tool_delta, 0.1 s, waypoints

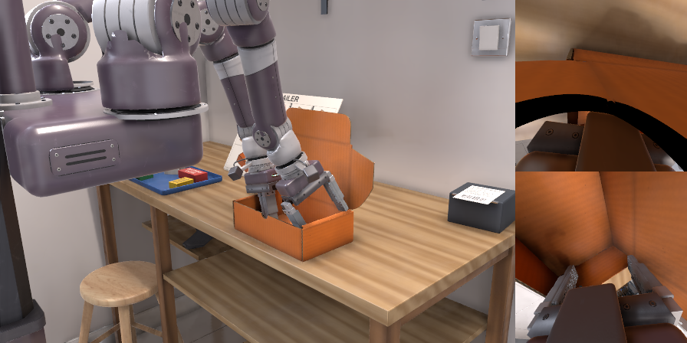R 130 365 929, 48 88 3, 76 -43 49, 94. L 22 412 1057, 17 96 -21, 58 -27 -77, 0. Base. Camera 428, -1 26 96, 100 3 0

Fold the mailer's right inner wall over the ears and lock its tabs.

R495491517503499495500 L497496507502498500500 B500501500
